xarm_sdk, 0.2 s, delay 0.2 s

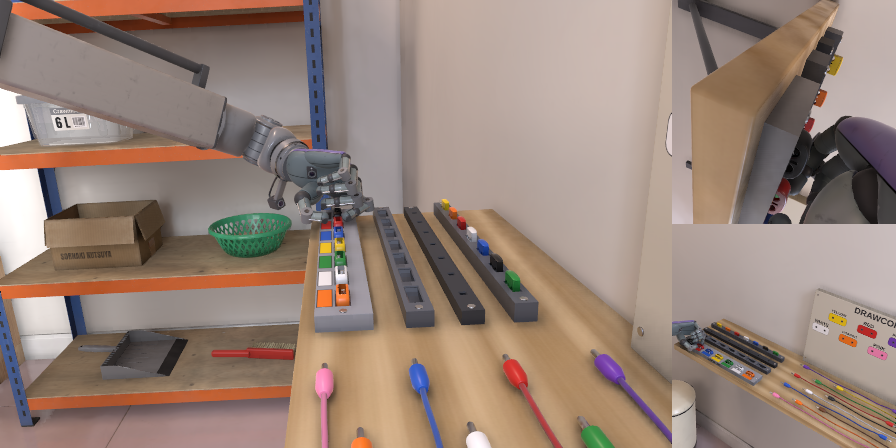R 585 412 24, 21 -90 -38, 97 22 0, 3, tips 18 31 104, 18 64 104, 7 36 87, -9 31 78, -19 32 70. Base. Camera 740 -242 212, -22 94 -28, 98 21 -5
arm.set_servo_cartesian([585.5, 411.7, 23.9, 179.5, 67.8, 102.5])
arm.set_gripper_position(32)
arm.move_thumb(17.6, 31.4, 103.8)
arm.move_index(18.1, 64.0, 104.5)
arm.move_middle(6.7, 35.8, 87.1)
arm.move_ring(-9.0, 31.0, 78.2)
arm.move_little(-18.5, 31.9, 70.4)
base.move(0.0, 0.0, 0.0)

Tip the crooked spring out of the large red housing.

arm.set_servo_cartesian([586.0, 412.0, 20.4, 179.2, 67.8, 102.2])
arm.set_gripper_position(31)
arm.move_thumb(17.5, 31.2, 103.9)
arm.move_index(17.9, 64.2, 104.5)
arm.move_middle(6.6, 35.8, 87.2)
arm.move_ring(-9.0, 30.8, 77.4)
arm.move_little(-18.1, 32.1, 71.1)
base.move(0.1, 0.0, 0.0)
